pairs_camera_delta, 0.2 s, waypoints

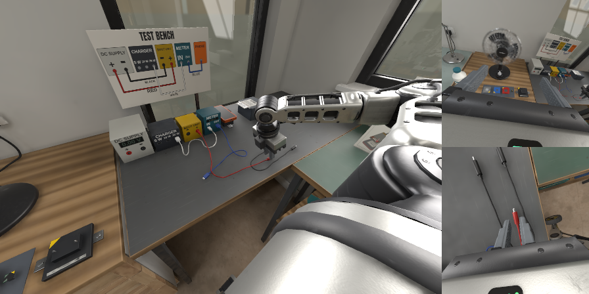R 185 26 561, 28 62 74, 47 58 -67, 19. L -393 110 -146, -37 -36 86, 92 -27 29, 110. Base. Head -39 41. Camera 423, 0 -75 -66

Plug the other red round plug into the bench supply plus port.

R: position x=+4 y=+12 z=+16 rotation rx=+0.1 ry=-0.1 rz=-0.1 | L: position x=+0 y=-1 z=+1 | base forward=-1 left=+0 turn_left=+0.0 | head pan=+0.1 tilt=-0.1
